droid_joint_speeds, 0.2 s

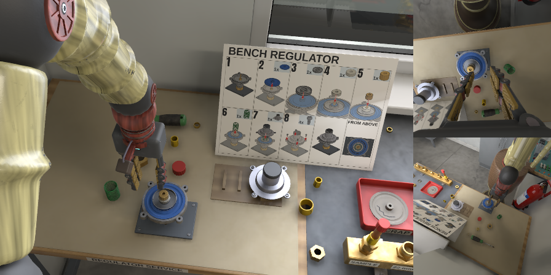R joints 3 1 39 110 0 29 4, 457 -21 154, 1 0 -100, 12 99 0, 42. Torso joints 253. Camera -37 -179 950, 61 4 -79, 7 -100 1

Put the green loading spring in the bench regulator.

[-0.45, 0.23, 0.02, -0.21, 0.04, -0.05, 0.31, 0.65, 0.000]
